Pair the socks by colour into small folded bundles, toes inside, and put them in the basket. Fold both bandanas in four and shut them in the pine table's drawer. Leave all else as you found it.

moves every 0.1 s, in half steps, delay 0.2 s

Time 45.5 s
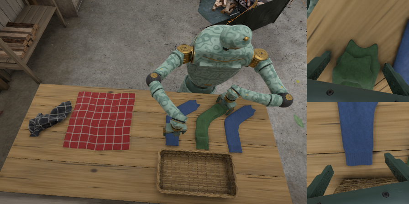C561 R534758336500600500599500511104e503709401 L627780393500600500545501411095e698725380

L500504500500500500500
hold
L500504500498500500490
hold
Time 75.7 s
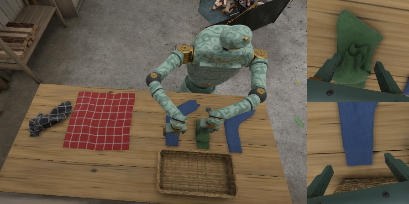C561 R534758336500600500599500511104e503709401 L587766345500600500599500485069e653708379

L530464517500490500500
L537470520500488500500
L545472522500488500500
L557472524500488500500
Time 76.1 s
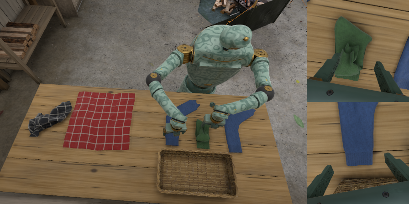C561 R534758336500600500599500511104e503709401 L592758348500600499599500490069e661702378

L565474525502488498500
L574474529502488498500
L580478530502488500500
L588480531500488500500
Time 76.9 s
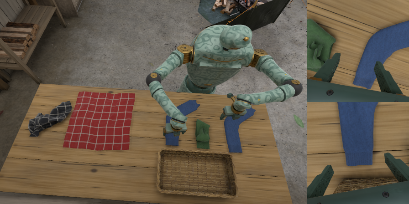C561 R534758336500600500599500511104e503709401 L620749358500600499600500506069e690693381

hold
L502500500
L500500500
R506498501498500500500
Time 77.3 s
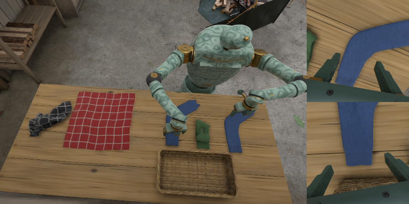C561 R534758336500600500599500511104e503709401 L634747363499600500599501511069e703691386

R531496495494502499500
R555496489488506498503
R569494487486506500500
R567494487486506500500
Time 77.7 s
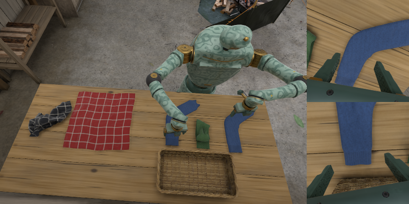C561 R537758335500600499599500511104e504709401 L634747363500600500599500511069e703691386

R565496489484506499500
R563498488484506499500
R561498490484506497500
R559496490486506498503
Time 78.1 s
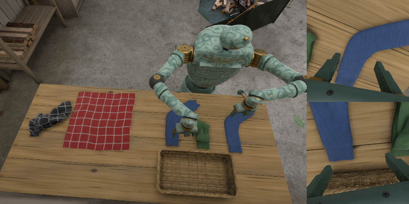C561 R552757332500599487600501505107e509708397 L634747363500600500599500511069e703691386

R554498491486508500500
R552498493486506500500
R550502494484504499500
R552506494484504499500
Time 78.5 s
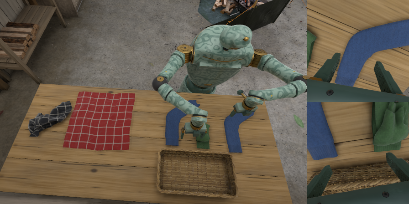C561 R563757329500598478600501501110e513708394 L634747363500600500599500511069e703691386

R549514496484504499500
R549520496484504499500
R545526497484504499500
R541530499484502501500
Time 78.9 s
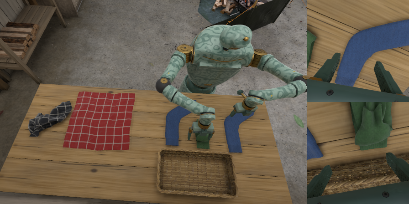C561 R573758328499595468600501497110e518708392 L634747363500600500599500511069e703691386

R531530499484502501500
R521528497484502499500
R511526498490502500500
R506526501
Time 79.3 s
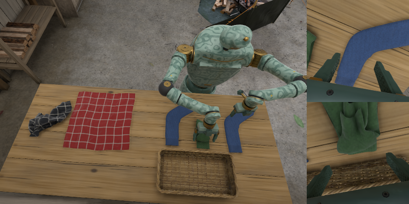C561 R582764327497590457600501495110e522712390 L634748363500600500599500511069e703691386

R502528500498500500500
R500528498496500499500
R500528498
R500528498498500500500
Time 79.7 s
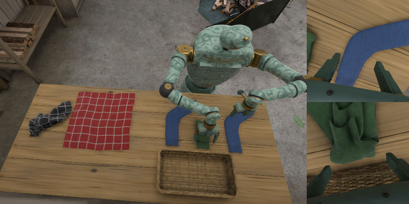C561 R583770326497588453600500494110e523716389 L634747363500600500599500511069e703691386

R499528496496500499500
R497528495
R498518498
R500506500
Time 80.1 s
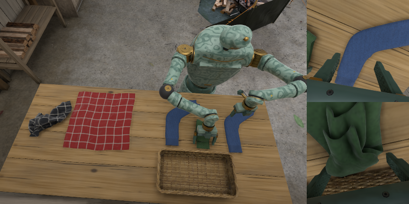C561 R583777325497587451600500494110e523721389 L634748363500600500599500511069e703691386

hold
hold
R500502502500500502489
hold
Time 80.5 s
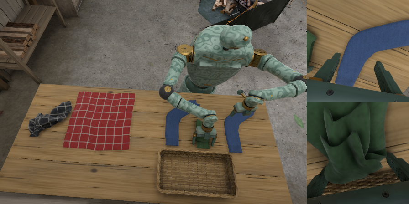C561 R583779325497587450600500494110e523721389 L634747363500600500599500511069e703691386

hold
hold
R500502500502500500489
hold
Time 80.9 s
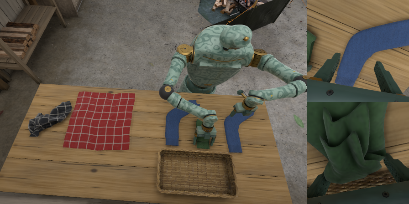C561 R583779325497586450600500494099e523721389 L634748363500600500599500511069e703691386

hold
R498502502
R498502502500500502489
hold
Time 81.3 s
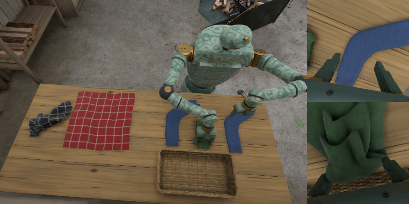C561 R583779325498587451600499494088e523721389 L634747363500600500599500511069e703691386

hold
hold
R498502502500502502490
hold
R496502501500500502497
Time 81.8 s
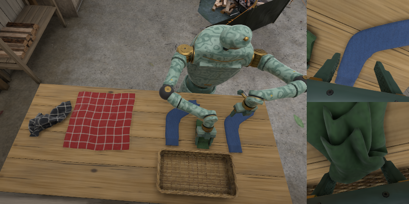C561 R584779325497587450600500494067e523721389 L634747363500600500599500511069e703691386

hold
hold
R496502501500500502490
hold
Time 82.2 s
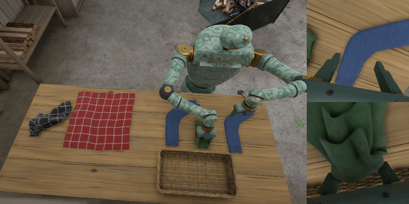C561 R584779325498587450600500494065e523721389 L634747363500600500599500511069e703691386

hold
R498502502502502502490
hold
R498502502500500502497
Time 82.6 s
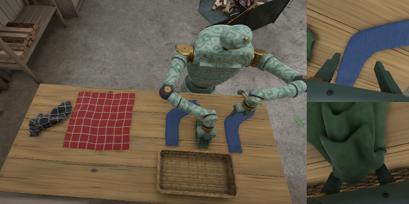C561 R584779325498586450600500495045e523722389 L634747363500600500599500511069e703691386

R496502501500500500500
hold
hold
R498502502500500502490
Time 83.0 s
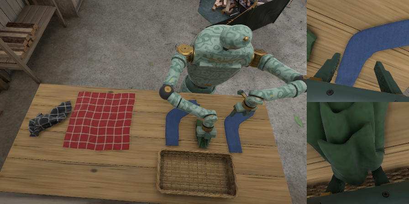C561 R583779325498587450600499494042e523722389 L634747363500600500599500511069e703691386

hold
hold
R498502502502500500490
hold
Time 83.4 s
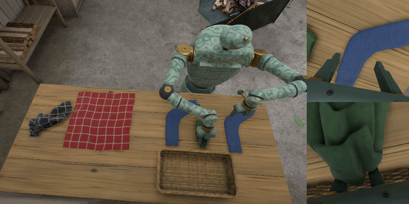C561 R583779325497586450600500494032e523721389 L634747363500600500599500511069e703691386

R498502502500500502497
hold
hold
hold
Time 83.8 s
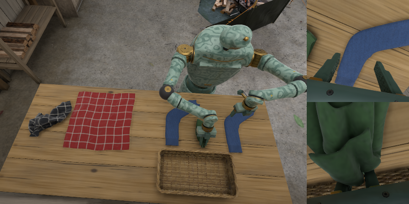C561 R583779325497586450600500494021e523721389 L634747363500600500599500511069e703691386

R498502502500502500490
hold
hold
hold
R498502500502500502494
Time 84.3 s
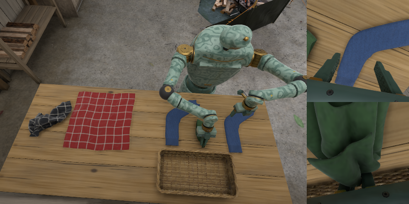C561 R583779325497586450600500494012e523721389 L634747363500600500599500511069e703691386

R498502500502500500494
R498502500500500500500
hold
hold
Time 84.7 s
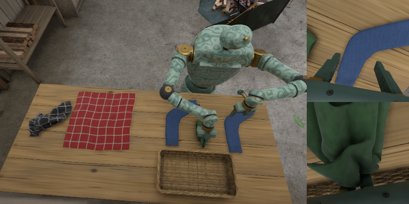C561 R583779325497587450600500494009e523721389 L634747363500600500599500511069e703691386

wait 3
R498500502504500501500
R497498504508500499500
R499492506512500500500
R501484508514500500500
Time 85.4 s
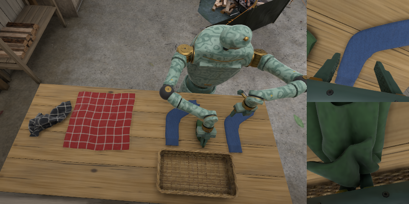C561 R583779325497588452600500494009e523721389 L634748363500600500599500511069e703691386

R502474511514500498500
R502468512514500498500
R500466512514500500500
R500462512514500500500
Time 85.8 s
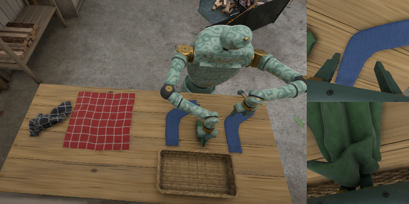C561 R583775326498592461600500494009e524719388 L634747363500600500599500511069e703691386

R502468511510500500500
R501482506
R499496504502500500500
hold
